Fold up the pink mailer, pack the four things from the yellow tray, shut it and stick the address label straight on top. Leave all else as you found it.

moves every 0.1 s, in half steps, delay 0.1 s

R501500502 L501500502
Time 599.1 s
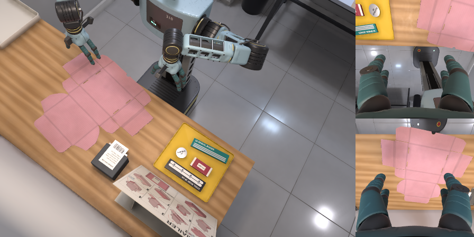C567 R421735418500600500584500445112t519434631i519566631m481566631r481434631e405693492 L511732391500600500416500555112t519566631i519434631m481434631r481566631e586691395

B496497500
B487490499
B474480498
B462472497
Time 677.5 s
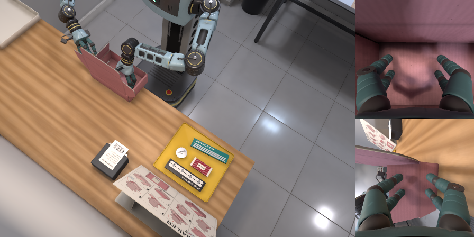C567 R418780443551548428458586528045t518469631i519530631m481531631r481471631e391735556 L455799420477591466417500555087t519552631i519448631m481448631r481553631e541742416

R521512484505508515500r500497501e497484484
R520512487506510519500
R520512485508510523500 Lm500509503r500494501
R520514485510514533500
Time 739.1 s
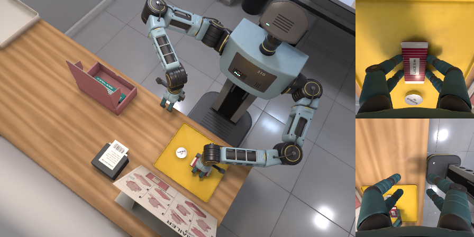C567 R518770380500600500557500582054t518464631i519534631m481534631r481466631e494708453 L557800314500600500446500416045t519530631i519469632m481469631r481531631e633743318

Lt500489497i500517495m500516496r500484496
Li500516496
hold
Lr500486497
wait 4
L502492499
L502480499
L502460499
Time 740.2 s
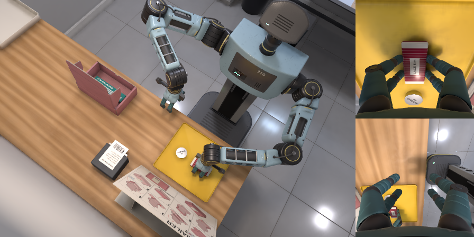C567 R518770380500600500557500582057t518463631i519536631m481536631r481464631e494708453 L557800314500600500446500416042t519529630i519471631m481471631r481529631e633743318

L503442501
L503426501
L503420503
R509506481 L523426503500502500500
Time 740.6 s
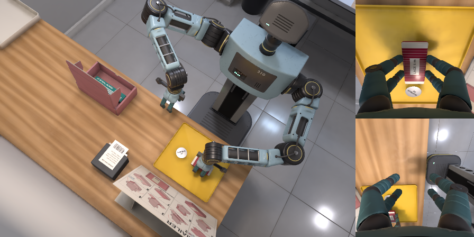C567 R518770380500600500557500582057t518463631i519536631m481536631r481464631e494708453 L557792314500600500446500416042t519529630i519471631m481471631r481529631e633740317

R519520444 L562440508
R531532406 L600454509
R539538383 L624464510
R543540377 L631466511
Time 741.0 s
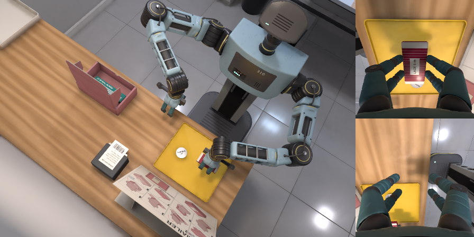C567 R520772374500600500557500582057t518463631i519537631m481536631r481464631e495706444 L564782315499600499445499416042t519529630i519471631m481471631r481529631e640736314

R541542378 L632468513
R542542380 L631466515503502497500
R539542379e550518378 L631466515
R541542378496498500500 L630466514
